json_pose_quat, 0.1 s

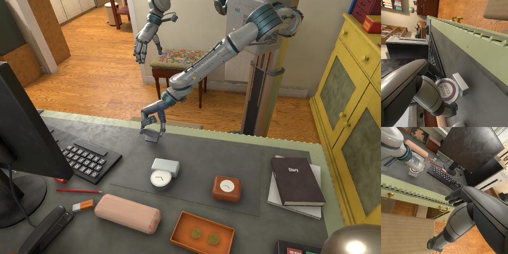R 580 -69 981, 0 0 -100, 93 37 0, 93, tips 15 -10 122, 21 103 119, 4 105 123, -13 105 119, -28 101 98. L 731 213 818, 46 48 -75, -71 70 1, 36, tips 15 -8 122, 16 -84 123, 7 -32 71, -8 -28 65, -16 -31 56. Camera 912 853 1410, -37 -65 -66, -86 51 -3
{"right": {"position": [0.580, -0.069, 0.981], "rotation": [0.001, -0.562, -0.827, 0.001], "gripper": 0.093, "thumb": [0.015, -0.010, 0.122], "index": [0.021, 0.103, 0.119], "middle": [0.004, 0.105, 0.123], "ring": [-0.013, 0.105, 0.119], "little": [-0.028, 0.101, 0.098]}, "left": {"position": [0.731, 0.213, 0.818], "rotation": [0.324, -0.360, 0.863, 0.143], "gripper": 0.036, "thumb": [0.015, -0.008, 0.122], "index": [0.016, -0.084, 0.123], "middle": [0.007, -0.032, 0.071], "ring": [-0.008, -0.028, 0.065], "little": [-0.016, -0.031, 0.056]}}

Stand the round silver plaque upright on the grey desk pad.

{"right": {"position": [0.580, -0.070, 0.981]}, "left": {"position": [0.726, 0.216, 0.824], "rotation": [0.389, -0.350, 0.835, 0.168], "gripper": 0.021, "thumb": [0.015, -0.020, 0.121], "index": [0.016, -0.073, 0.123], "ring": [-0.008, -0.029, 0.064], "little": [-0.016, -0.031, 0.058]}}
